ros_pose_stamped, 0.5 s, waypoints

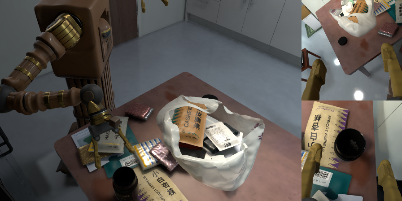R 297 -632 146, 38 -54 -75, -82 -58 0, 100. L 377 64 369, 41 -72 -56, -90 -40 -15, 100. Camera 447 -1068 787, -6 74 -67, 100 8 0
right_pose: {position: {x: 0.2969, y: -0.6323, z: 0.1458}, orientation: {x: 0.832, y: -0.429, z: 0.313, w: 0.163}}
right_gripper: {position: 0.1000}
left_pose: {position: {x: 0.3768, y: 0.0641, z: 0.3692}, orientation: {x: 0.722, y: -0.511, z: 0.423, w: 0.197}}
left_gripper: {position: 0.1000}

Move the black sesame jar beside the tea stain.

right_pose: {position: {x: 0.3343, y: -0.6779, z: 0.0530}, orientation: {x: 0.832, y: -0.429, z: 0.313, w: 0.163}}
left_pose: {position: {x: 0.3767, y: 0.0640, z: 0.3691}, orientation: {x: 0.722, y: -0.511, z: 0.424, w: 0.197}}
